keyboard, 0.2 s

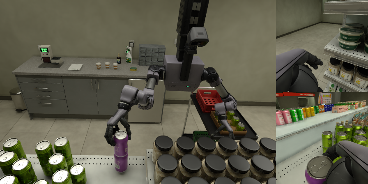R -54 614 589, 29 79 -54, -88 -1 -48, 63, tips 15 8 124, 24 85 126, 5 87 126, -12 43 56, -28 40 51. L 621 924 917, -39 83 -40, -73 -1 68, 96, tips 15 12 123, 26 -105 124, 5 -106 125, -16 -106 122, -40 -102 103. Base. Camera 2060, 2 52 85, 100 -4 0

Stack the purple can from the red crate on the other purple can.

R> z15 thumb 0 -7 -1 index 1 8 -1 middle 0 7 -1 ring 0 -1 5 little 0 -1 4
